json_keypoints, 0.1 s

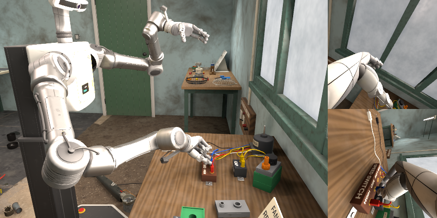R 655 -228 55, 72 -3 -69, 12 99 8, 0, tips 17 39 134, 17 60 136, 7 49 67, -11 46 60. L 623 103 514, 41 -77 -49, -89 -46 -3, 104, tips 9 10 133, 25 -112 135, 7 -113 135, -11 -113 131. Base. Camera 508 -1086 547, -3 95 -30, 100 3 -2
{"right": {"points": [568.4, -224.4, 138.2, 653.5, -237.8, 54.1, 655.9, -218.1, 55.7], "thumb": [16.7, 39.2, 133.6], "index": [17.3, 60.1, 135.8], "middle": [7.4, 48.6, 67.2], "ring": [-10.7, 46.4, 60.2]}, "left": {"points": [573.6, 195.1, 572.7, 568.4, 74.6, 511.9, 678.3, 131.3, 516.2], "thumb": [8.8, 9.9, 133.1], "index": [24.9, -112.5, 134.8], "middle": [6.5, -112.5, 135.3], "ring": [-11.4, -113.3, 131.3]}, "base": [0.0, 0.0, 0.000]}

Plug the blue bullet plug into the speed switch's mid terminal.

{"right": {"points": [570.2, -225.9, 129.4, 654.4, -239.5, 44.3, 656.8, -219.7, 46.0], "thumb": [21.7, 78.0, 113.6], "index": [26.3, 20.0, 111.7], "middle": [7.3, 48.3, 67.2], "ring": [-10.8, 46.4, 60.3]}, "left": {"points": [575.3, 194.7, 572.1, 570.1, 74.3, 511.3, 679.9, 130.9, 515.5]}, "base": [0.1, 0.0, 0.000]}
